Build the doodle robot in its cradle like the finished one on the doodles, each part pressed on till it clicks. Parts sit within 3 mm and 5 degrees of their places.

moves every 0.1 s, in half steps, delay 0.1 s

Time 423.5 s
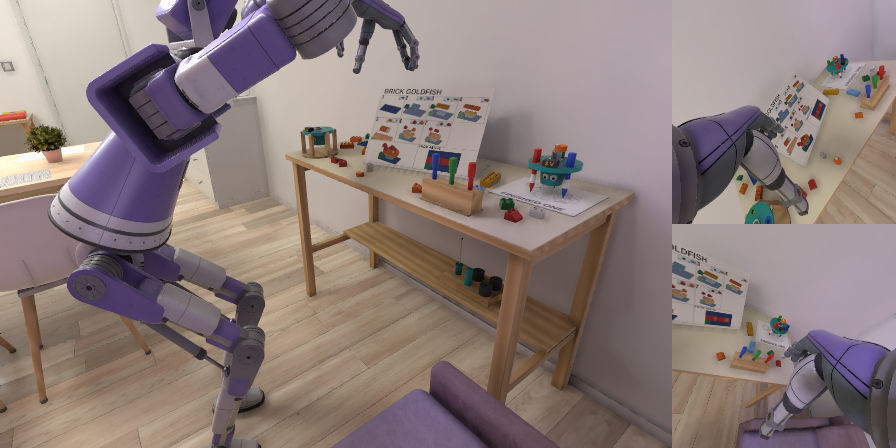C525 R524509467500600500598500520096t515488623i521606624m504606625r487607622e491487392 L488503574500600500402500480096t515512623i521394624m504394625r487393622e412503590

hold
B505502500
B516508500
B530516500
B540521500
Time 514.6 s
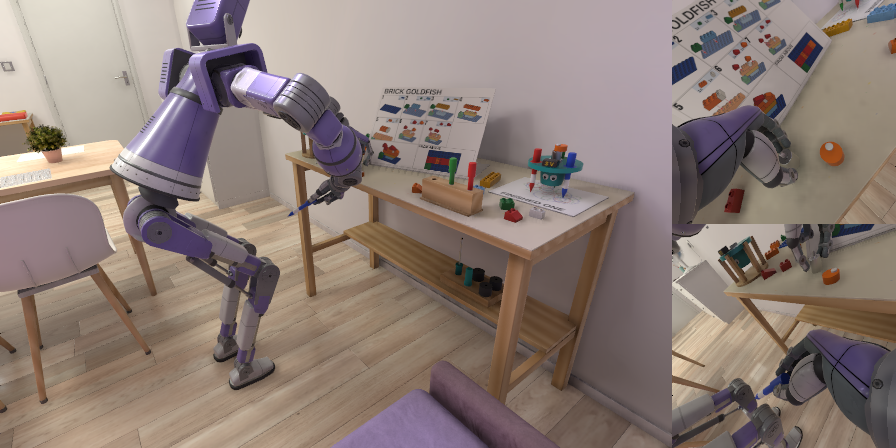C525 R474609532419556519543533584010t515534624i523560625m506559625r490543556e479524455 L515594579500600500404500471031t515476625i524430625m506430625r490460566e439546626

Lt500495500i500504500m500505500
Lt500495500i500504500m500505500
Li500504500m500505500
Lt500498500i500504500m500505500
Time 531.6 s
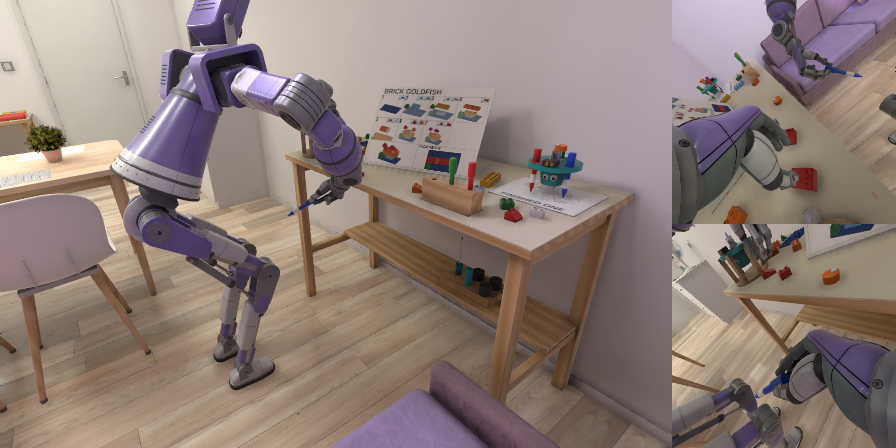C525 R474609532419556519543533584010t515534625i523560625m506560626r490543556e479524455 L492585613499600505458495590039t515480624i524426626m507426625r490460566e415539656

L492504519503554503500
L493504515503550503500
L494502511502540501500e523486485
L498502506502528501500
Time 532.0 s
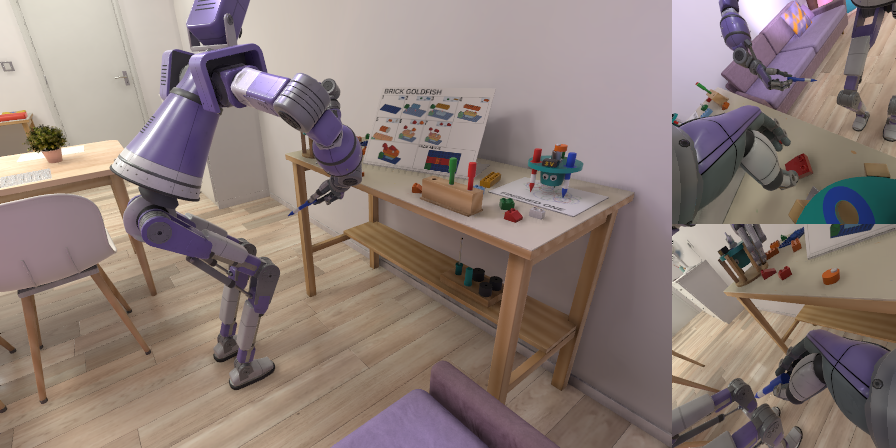C525 R475609532419556519543533584010t515534625i523560625m506560626r490543556e479524455 L490586617500600507495493600039t515480624i524426626m507426625r490460566e421539652

L500500503502514501500
hold
Rt502515495i499492497m499493497
L499500502501500498500
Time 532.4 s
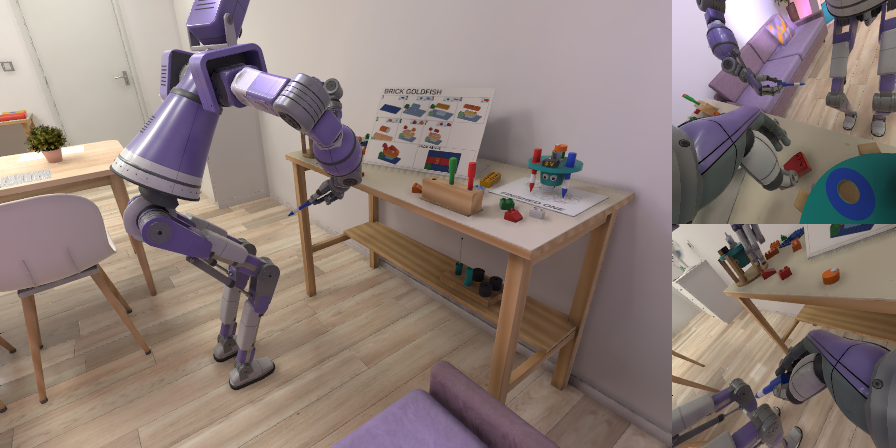C525 R474609532419556519543533584010t515534625i523560625m506560626r490543556e479524455 L490586617500600507504493600039t515480624i524426626m507426625r490460566e423537651

hold
L500500500500500500500
hold
L501502498
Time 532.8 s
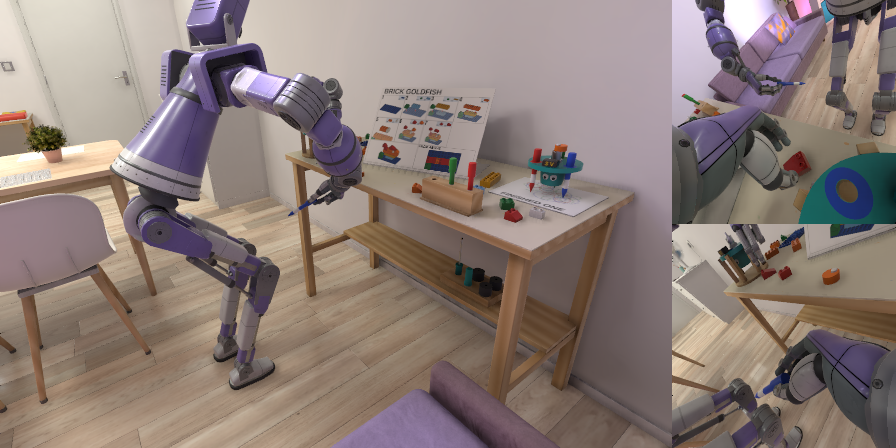C525 R474609532419556519543533584010t515535625i524560625m505560625r490543556e479524455 L490586617500600507504493600039t515480624i524426626m507426625r490460566e423537651

L498516499
L498530499
L498538499
L501536498
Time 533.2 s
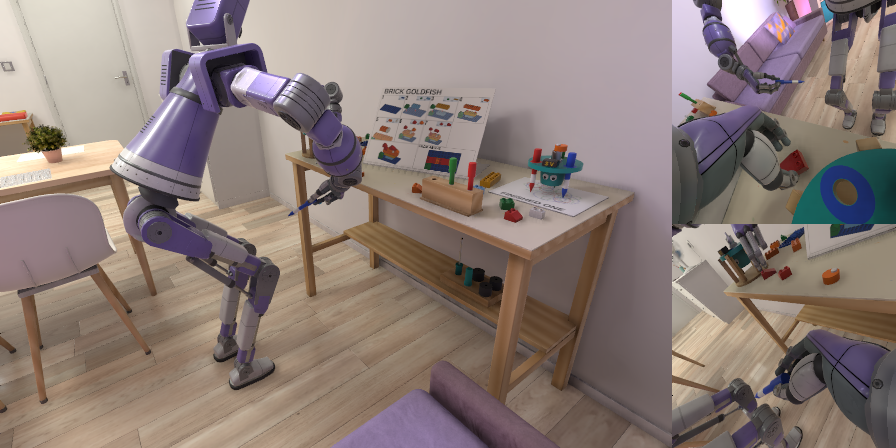C525 R474609532419556519543533584010t515535625i524560625m505560625r490543556e479524455 L490590617500600507504493600039t515480624i524426626m507426625r490460566e423539650

L501530498
L500522500
L499512502
hold
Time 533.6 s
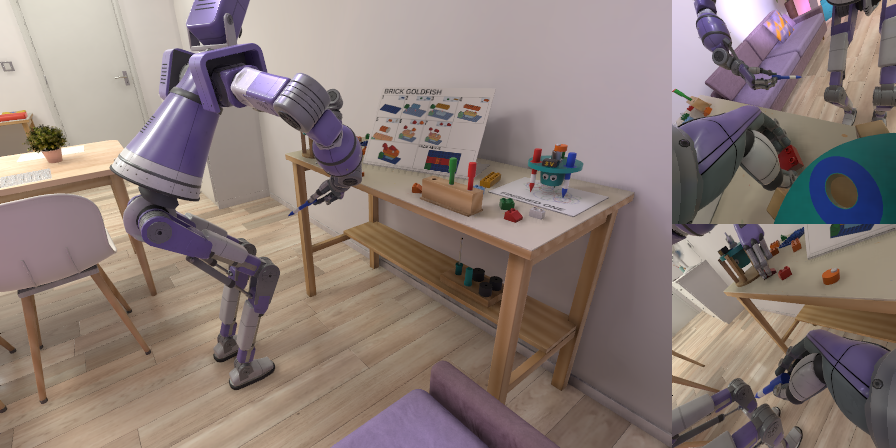C525 R474609532419556519543533584010t515535625i524560625m505560625r490543556e479524455 L490597617500600507504493600039t515480624i524426626m507426625r490460566e423542649

L500500500
hold
Lt500498500i499504500m500503500
Rt502513495m501494497 L500502500t500495500i500506500m500505500
Rt502512496m501495498 Li500506500
Ri498493497 L500502500t500496500i500504500m500505500
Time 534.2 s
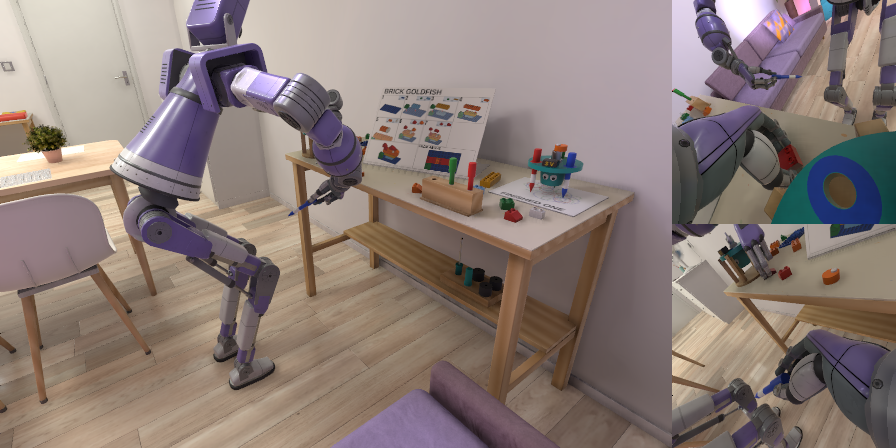C525 R474609532419556519543533584010t515534625i524560625m506560625r490543556e479524455 L490597617500600507504493600034t515478624i524430626m507429625r490460566e423542649

Lt500500501i500501500
Rt501512497i499494498 Lt500495499i499504499m499502499r500500499
Rm500496498 Lt501488497i499506498m499504498r500500497
Rt501511496 L501498498500494500500t502482495i499508497m500506497
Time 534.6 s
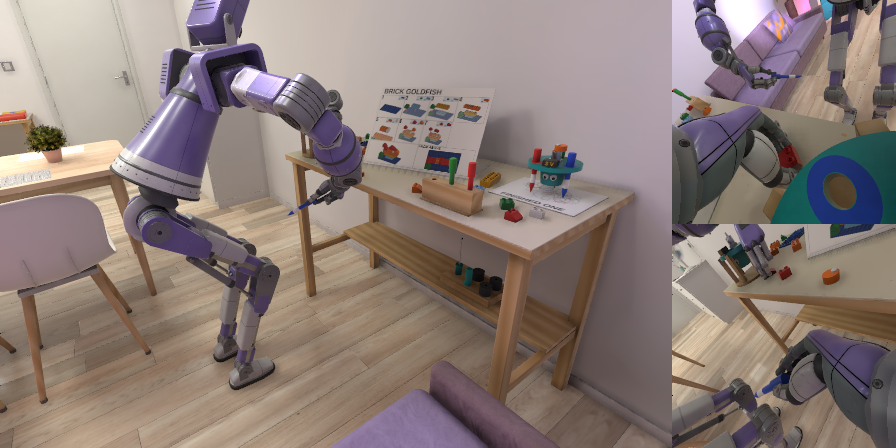C525 R474609532419556519543533584011t516534625i524561624m506560625r490543556e479524455 L490597617500600507504493600029t515477625i524433626m506432625r490460566e423542649

L504494495500486500500t502484496i499508498m500506498r500500497
L506494489500476500500t501484496i499510498m500508498r500500497
L509494486500468500500
L510496485500464500500r500500497
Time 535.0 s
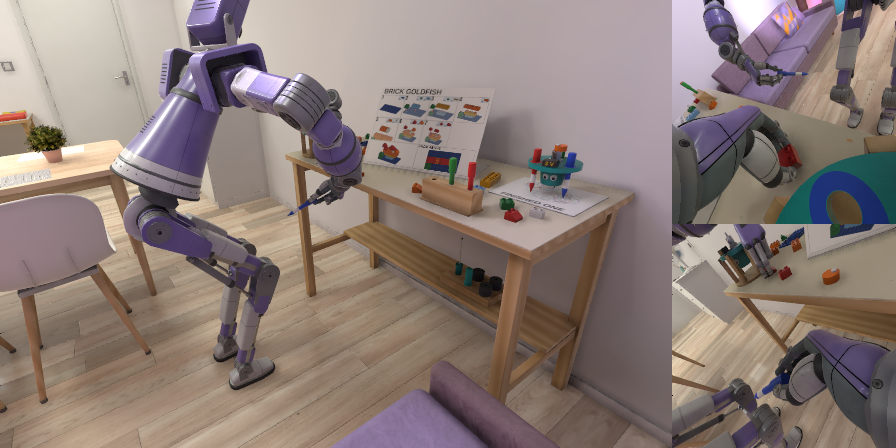C525 R474609532419556519543533584011t516534624i524561625m507560625r490543556e479524455 L491596616500600507494492600027t515475624i524433625m506433625r490460562e422543650

L510498485498464499500e487498513
L510500485498464499500r500499497
L510500485500464500500
L509502486500464500500
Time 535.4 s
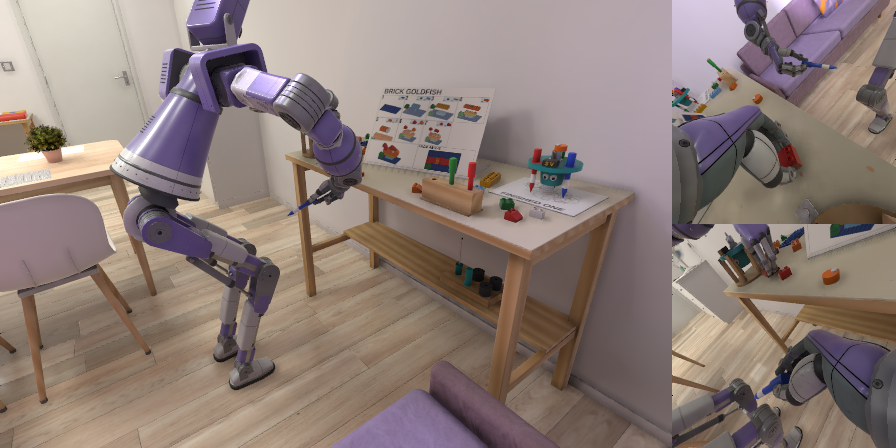C525 R474609532419556519543533584011t516534624i524561625m507560625r490543556e479524455 L493596612498600507468493594027t515475624i524434625m507433625r490459558e419543652

Rt501510498 L506502489500464500500r500499499
L505504494498466499500
Rt501511497 L504504495498470499500
L503506497500482500500t502484496r500499499
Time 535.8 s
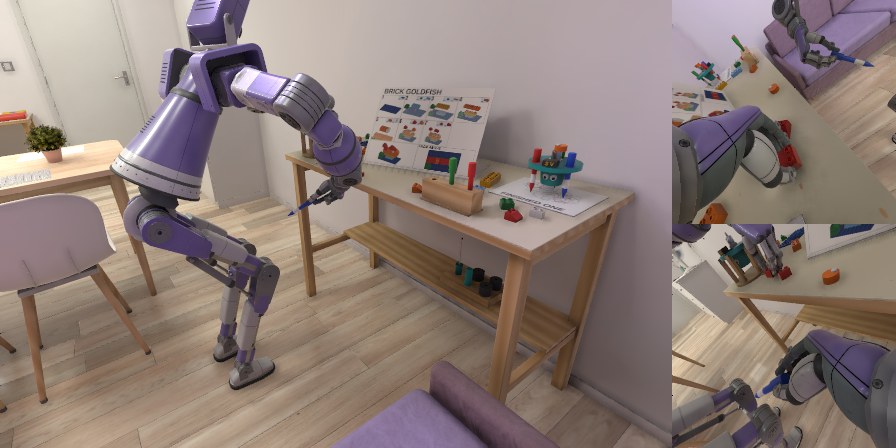C525 R474609532419556519543533584011t516534625i524560625m507560625r490543556e479524455 L494596610496600506444493583027t515475624i524434625m507433625r490458557e416543654

L501506498
hold
hold
Lt501488497i499507498m500505498
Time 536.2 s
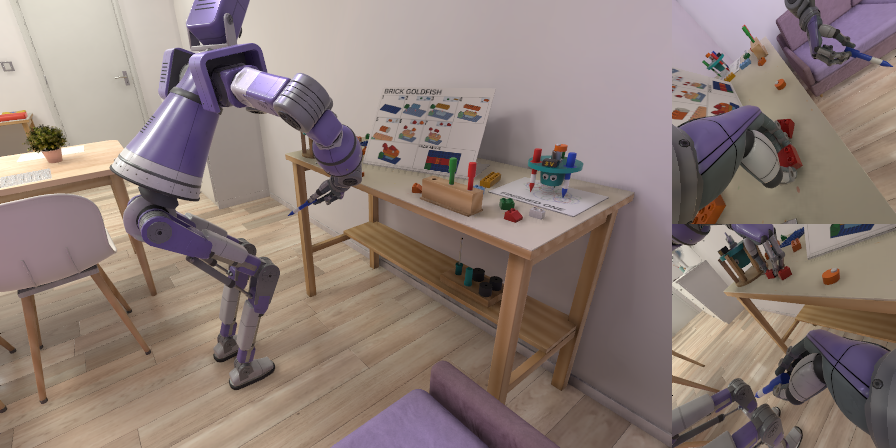C525 R474609532419556519543533584011t516534625i524561625m507560625r490543556e479524455 L495597610496600506438493578027t515475624i524434625m507433625r490457556e415544654

R499498502 L500500500t500496499i500502499m500502499
R493490518503496503500 L500498500t500501500i500499500m500499500
R484478539505490507500 L500494500t500501500i500499500m500499500
R475462562508484509500 L497474500t500501500i500498500m500498500
R472448578508482509500 L493450502t500502500i500498500m500498500
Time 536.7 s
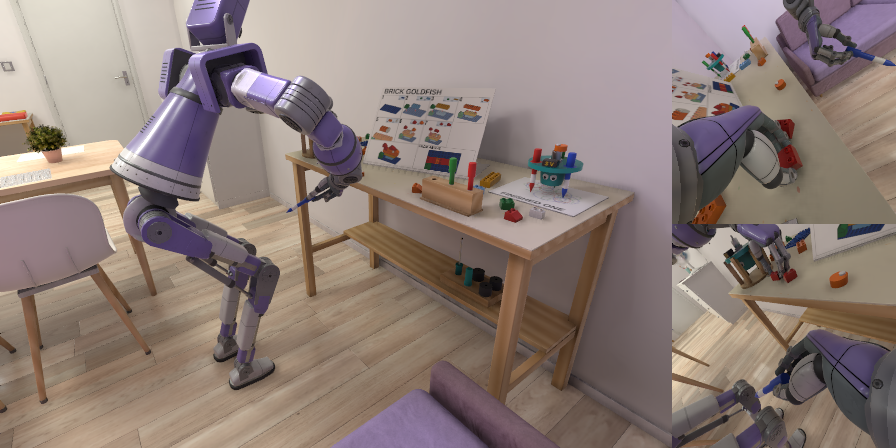C525 R473607536417554517539532586011t516534625i524561625m507560625r490543556e480527456 L495597610496600506438493578030t515477624i524432625m507432625r490457556e415544654

R476436586506480508500 L479426506500494500500t500505500i500494500m500495500r500501502e484460526
R484432583503480503500i498493498 L461416512500488500500t500504500r500501505e464454538
R491426580500480497500t501513495m499494498 L443420523498484499500t500501500r500503506
R500422578495484493500t502515495i498492497 L429432532498480499500r500502506
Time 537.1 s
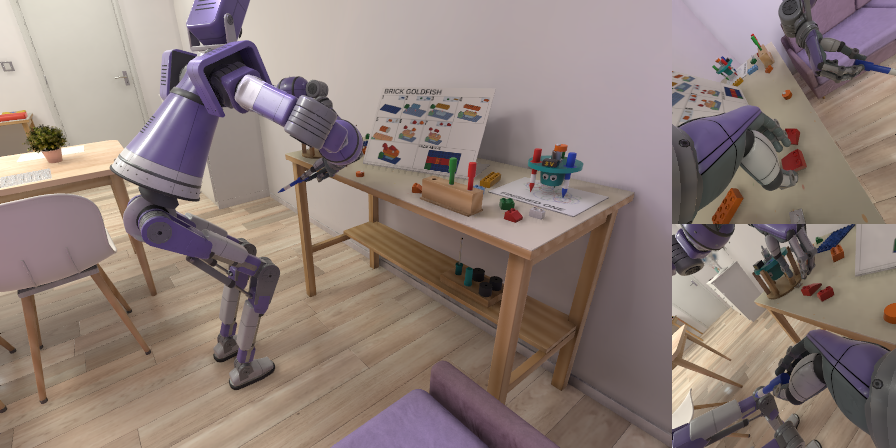C525 R467594553413549507524530592011t516534625i524561625m507560625r490543556e483537461 L490582611496600506434493575039t515481624i524427625m507427625r490458558e411536659

R510420576492490488500t502516495i498491497m500493498 L420446543498478499500r500501505
R516418572488494483500 L418454549498480499500
R520414571488498480500 L414464554498480499500r500500502
R524414569488504477500 L415470559499480502500e393474523
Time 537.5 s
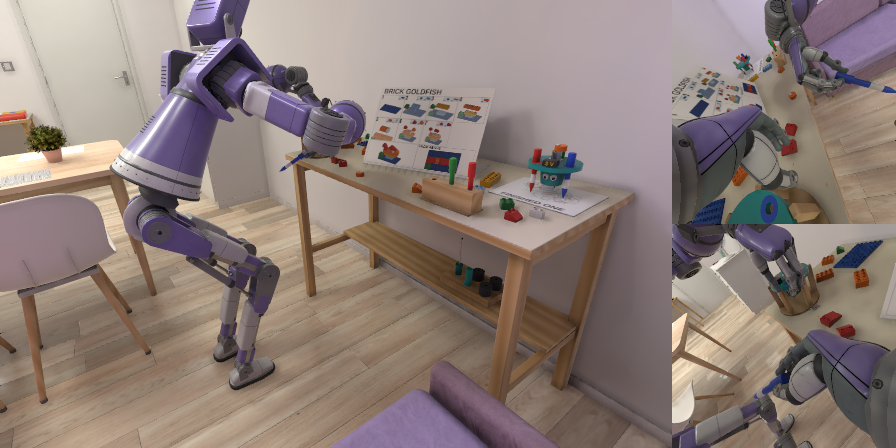C525 R469577569418557496518533593010t516535624i523561625m506560626r490543556e491543475 L474569619497600504424495564039t515480624i524426625m507426625r490460565e393531668

R525414567486510476500 L414476564499478502500e386472515
R525416564486514476500 L418478565498480499500e388476504
R522418565488516474500 L421482564498480499500e389478494
R519418565489520473500 L421486567498480499500
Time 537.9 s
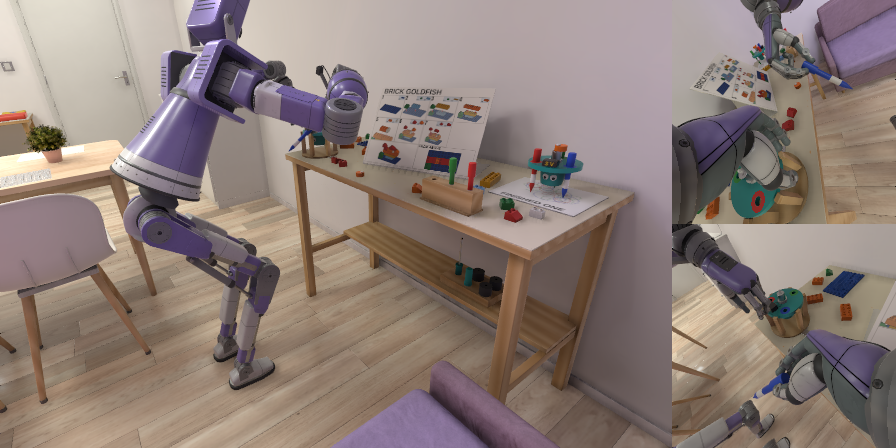C525 R475559583429570494530538587010t516535624i523561625m507560626r490543556e501540493 L455564633498600503414496551039t515480624i524426625m507426625r490460566e368526671

R517420568490522471500t500510497i499493498m500496498 L419490573498478499500
R511430569492522472500 L422492573498480499500
R507438573492522472500t500511497m499495498 L421494574500480500500
R503452572490522471500t500510497 L425496573500480500500
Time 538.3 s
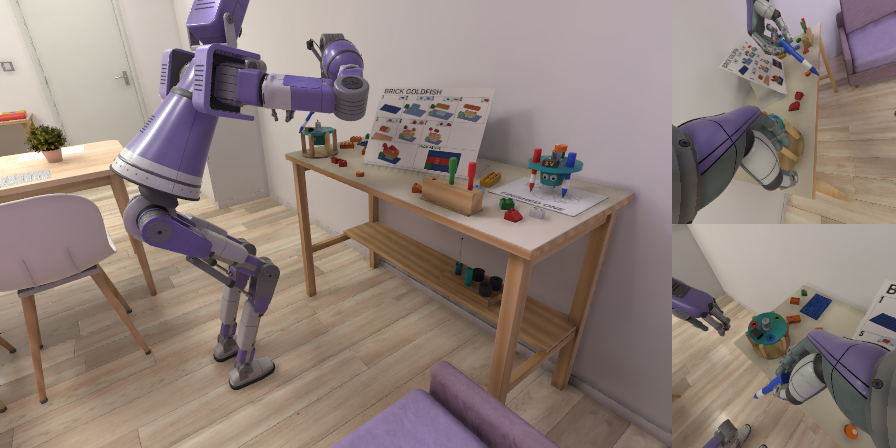C525 R479542598444583498551536578011t516534624i524561625m507560626r490543556e507528514 L438561648499600502407498537039t515480624i524426625m507426625r490460566e344520666

R500466572491520470500t500512496 L426496574498480499500
R497478573494518469500t501514495i499492497m500494497e484442585 L428498575498480499500e433478455
R494492573494516466500t501516495i499491497m500493497 L428500575500480500500
R490504575494512466500 L432500573500480500500
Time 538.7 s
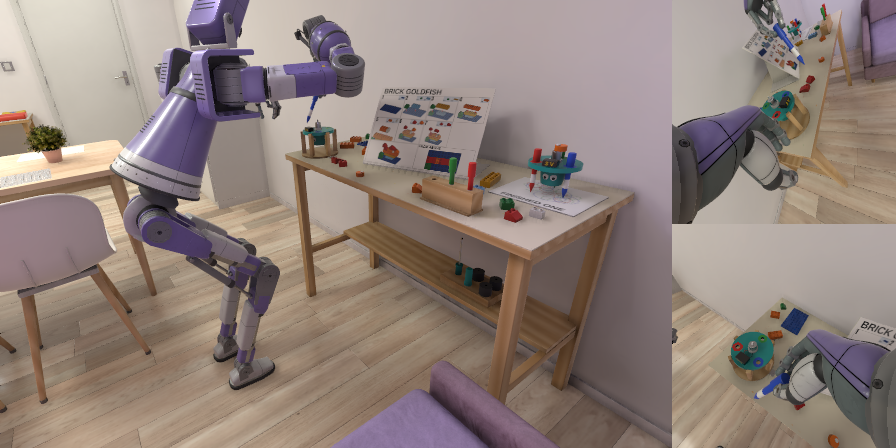C525 R480535612461592499567529568011t515534624i524561625m506560626r490543556e506515534 L423560662499600501403499525039t515480624i524426625m507426625r490460566e326514656

R487518575495510465500 L446502559498484499500
R486526574495506465500e460464576 L462502543498488499500
R487528557496502471500e463460555 L479502522e489502491
R491524539498500477500 L492500506502498501500e495506496
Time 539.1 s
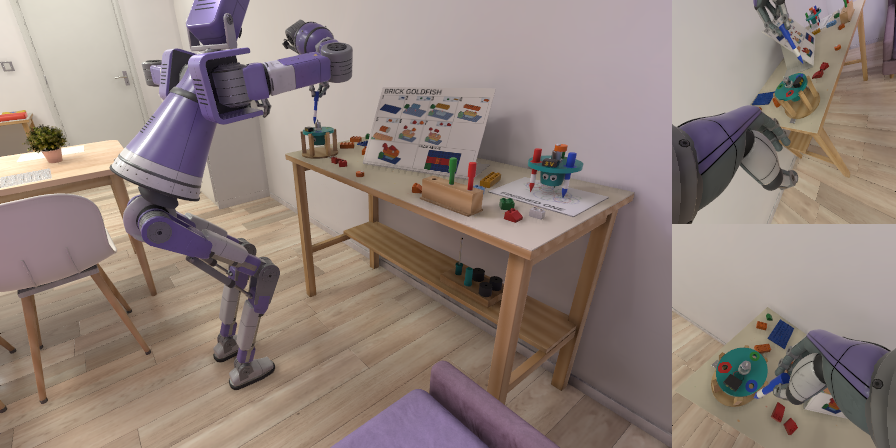C525 R478538630488599497579511560010t515535624i524560625m506560626r490543556e498507552 L409560676501600500401501511039t515480624i524426625m507426625r490460566e319511650

R495514519499500489500 Le500502500
Rt501513496i498493498m500494498
Rt501510497i498494498m500496498
hold
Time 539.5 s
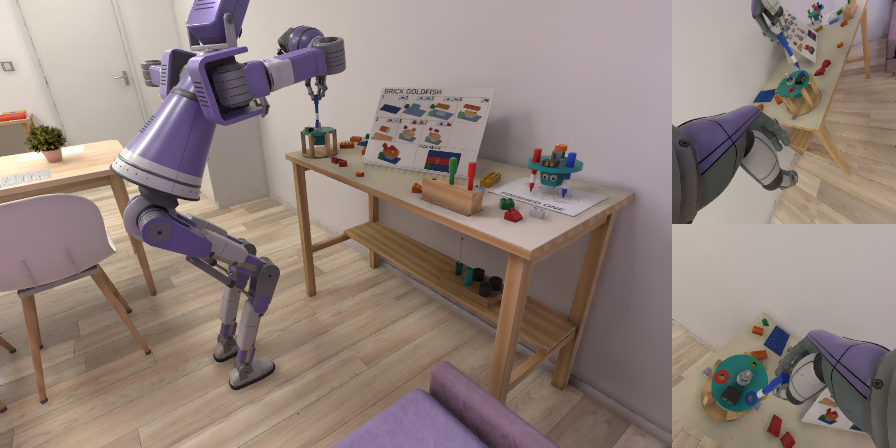C525 R477541636499600495580504560010t515535624i524560625m506560626r490543556e494504557 L408560677500600501401500510039t515480624i524426625m507426625r490460566e319511649

R500502500
R498512499503500497500
R497524497504500495500
R497534497
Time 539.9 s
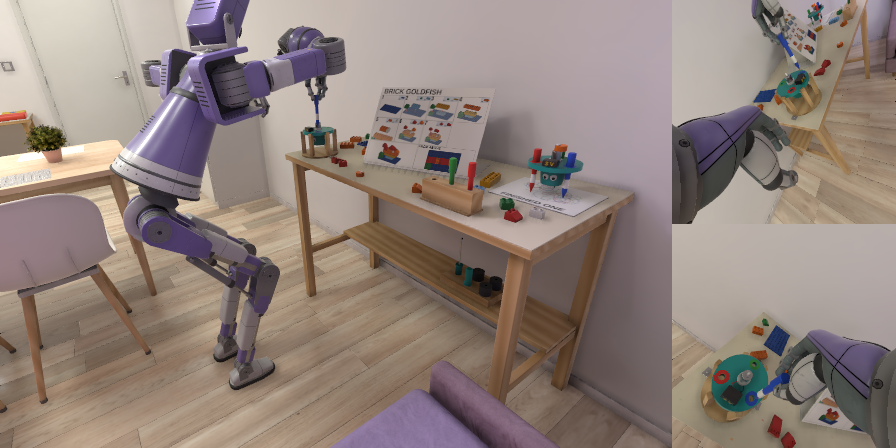C525 R477542635500600496580503560011t515534624i524561625m506560625r490543556e495504557 L408560677500600501401500510039t515480624i524426625m507426625r490460566e319511649

R500544500501500498500
R500560500
R500572500
R500572500e504536498
